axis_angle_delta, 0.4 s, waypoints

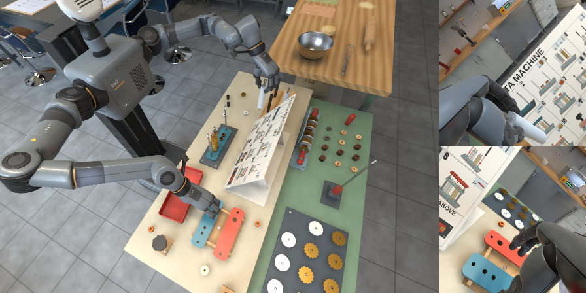R 624 -280 132, 0 -1 -100, 100 0 0, 70, tips 17 3 124, 28 90 125, 6 90 124, -16 90 121. L 652 207 295, 1 1 -100, -97 24 -1, 17, tips 17 -31 123, 25 -64 125, 6 -64 124, -14 -59 121. Base. Camera 799 -430 857, -27 46 -85, 89 44 -5

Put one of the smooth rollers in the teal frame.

right position: 0.0 0.0 0.0; gripper: 7.0; thumb: 0.0 0.0 0.0; index: 0.0 0.0 0.0; middle: 0.0 0.0 0.0; ring: 0.0 0.0 0.0
left position: -5.8 -10.3 0.6; rotation: -0.01 0.01 -1.00 11.4; gripper: 0.2; thumb: 0.3 -1.6 -0.5; index: -0.1 1.1 -0.4; middle: 0.0 0.4 -0.2; ring: 0.0 0.0 0.0
